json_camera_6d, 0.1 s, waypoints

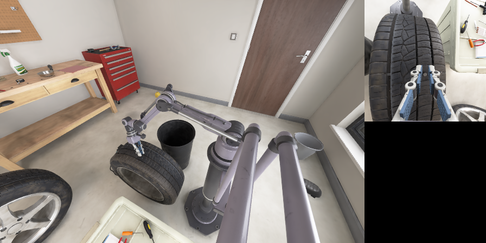R -287 214 837, 24 91 33, -42 41 -81, 14. Camera 1396, 0 -76 -64
{"arm": {"position": [-0.287, 0.214, 0.837], "rotation": [0.877, -0.057, -0.476, -0.416, 0.405, -0.814], "gripper": 0.014}}

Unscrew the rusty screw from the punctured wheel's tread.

{"arm": {"position": [-0.290, 0.212, 0.840], "rotation": [0.913, -0.387, -0.126, 0.097, 0.507, -0.856], "gripper": 0.014}}
